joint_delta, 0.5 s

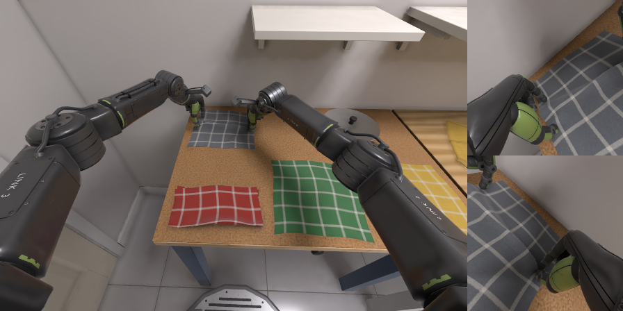R joints 73 8 -68 46 -129 56 -150, 697 -41 815, -1 9 -100, 98 18 0, 0, tips 15 33 124, 17 47 124, 7 45 63, -10 43 56, -22 42 51. L joints 83 20 -89 45 79 -48 19, 712 156 835, -3 -8 -100, -98 18 1, 29, tips 15 -17 124, 15 -77 126, 7 -44 74, -10 -40 66, -22 -39 59. Torso joints 341. Base. Head 2 48. Camera 103 4 1308, 67 2 -75, 3 -100 0

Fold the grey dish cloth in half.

R498500499499500499500500t501509498i501491496m500499500r500500500l500500500 L491487505473504508482500t500501500i500499500m500500500r500500500l501500499 B500500500 E500499
